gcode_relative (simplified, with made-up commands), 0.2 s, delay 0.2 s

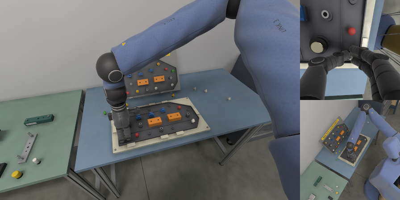R 486 109 39, -8 -1 -100, -97 -22 8, 0, tips 0 -12 175, 15 8 177, -15 13 177. Head -2 43. Camera 139 -5 594, 73 -2 -68, -3 -100 0

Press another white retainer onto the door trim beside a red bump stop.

G91 G1 X0.4 Y0.3 Z8.4 A0.0 B0.0 C0.0 S16.2
M100 (thumb) 0.0 -5.1 0.9
M100 (index) 0.0 6.8 1.0
M100 (middle) 0.0 4.2 0.9
